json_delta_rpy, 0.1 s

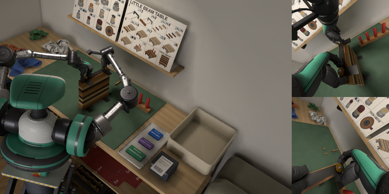R 656 -133 1080, 0 1 -100, 98 22 0, 39, tips 15 20 125, 24 73 126, 6 73 125, -10 41 65, -22 40 58. L 525 -58 1081, 0 0 -100, -97 23 0, 38, tips 15 -20 124, 23 -73 125, 6 -74 125, -10 -41 65, -22 -39 59. Base. Camera -799 -521 2232, 74 5 -67, 19 -97 14

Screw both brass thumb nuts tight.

{"right": {"position": {"x": -0.9, "y": -0.2, "z": 0.5}, "rotation": {"roll": -0.4, "pitch": 0.0, "yaw": 2.3}, "grip": 0.37, "thumb": {"thumb_x": 0.1, "thumb_y": 2.1, "thumb_z": -0.5}, "index": {"index_x": -0.5, "index_y": -1.4, "index_z": -0.5}, "middle": {"middle_x": 0.0, "middle_y": -1.1, "middle_z": 0.0}, "ring": {"ring_x": 0.0, "ring_y": -1.0, "ring_z": 0.1}}, "left": {"position": {"x": 0.2, "y": 0.7, "z": 0.3}, "rotation": {"roll": 0.0, "pitch": 0.0, "yaw": 2.3}, "grip": 0.38, "thumb": {"thumb_x": 0.1, "thumb_y": -2.3, "thumb_z": -0.5}, "middle": {"middle_x": 0.0, "middle_y": 1.6, "middle_z": -0.5}, "ring": {"ring_x": 0.0, "ring_y": 1.0, "ring_z": 0.1}}}
